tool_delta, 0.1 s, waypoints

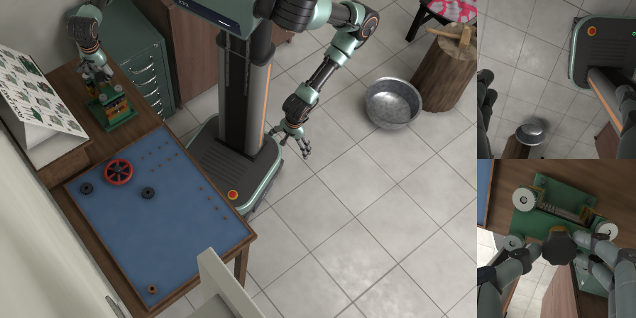R -431 1437 1053, 1 100 0, -88 0 47, 32, tips 0 -24 145, 12 25 147, -12 24 147. L 212 1610 897, 0 100 0, -85 0 53, 126, tips 0 75 145, 12 -74 147, -12 -74 147. Base. Camera 2446, 2 89 46, 100 -2 0

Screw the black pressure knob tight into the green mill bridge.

R501500500500500426510t500495500i500503500m500505500 L500500500 B500500500
